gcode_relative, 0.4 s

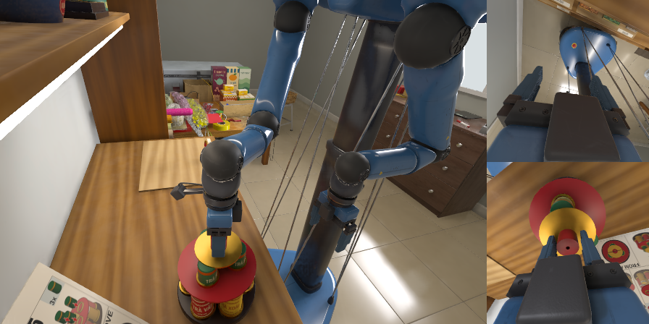R 476 166 187, 0 0 -100, 40 92 0, 48. L 166 216 131, 0 0 -100, 0 -100 0, 94. Base. Camera 629 516 645, -42 -74 -53, -89 45 8

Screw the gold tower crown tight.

T1 G91 G1 X0.2 Y0.2 Z0.4 A0.0 B0.0 C0.1 S0.0
